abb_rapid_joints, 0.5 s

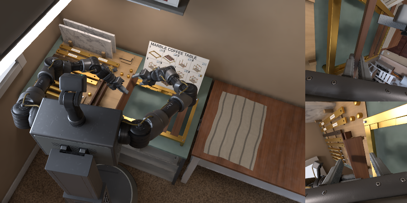R joints 73 37 -99 77 -33 20 -36, 610 -161 195, 14 69 -71, -15 -69 -71, 66. L joints 70 7 -100 69 -37 17 -40, 520 -99 173, -15 -69 -70, -14 -69 71, 11. Torso joints 870. Base. Camera -461 -336 1849, 49 3 -87, 16 -99 5
T_ROB_R: MoveAbsJ [72.8,37.2,-98.8,77.0,-32.8,19.6,-35.7], vmax, fine, tool0;
T_ROB_R: g_MoveTo 66.4;
T_ROB_L: MoveAbsJ [70.3,7.1,-99.9,68.6,-37.4,16.7,-40.1], vmax, fine, tool0;
T_ROB_L: g_MoveTo 11.2;
Set_torso [869.8];
Set_base [0.0,0.0,0.0];

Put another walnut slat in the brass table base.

T_ROB_R: MoveAbsJ [70.8,33.7,-99.1,73.7,-31.5,18.6,-36.3], vmax, fine, tool0;
T_ROB_L: MoveAbsJ [70.3,7.2,-99.9,68.6,-37.3,16.7,-40.1], vmax, fine, tool0;
T_ROB_L: g_MoveTo 0.2;
Set_base [0.1,0.0,0.0];
